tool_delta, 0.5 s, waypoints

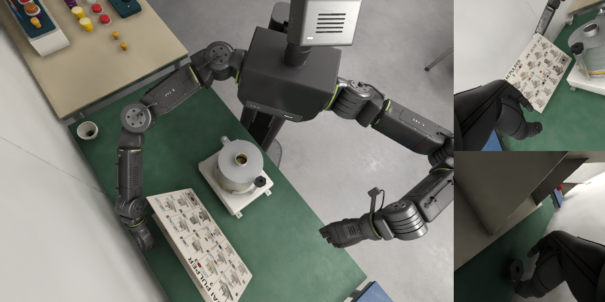R -226 1043 29, -25 94 -23, 68 0 -74, 29, tips 13 10 104, 13 68 105, 5 37 62, -8 34 56, -18 33 50. L 345 741 52, 0 100 0, 97 0 23, 12, tips 13 -22 105, 13 -57 105, 5 -37 62, -9 -34 55, -18 -32 50. Base. Camera 1844, 7 93 36, 100 -7 0

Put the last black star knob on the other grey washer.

R507499522500500500500t500500500i500500500m500500500r500499499l500500499 L500500500500500500499t500500500i500500500m500500500r500500500l500500499 B500500500
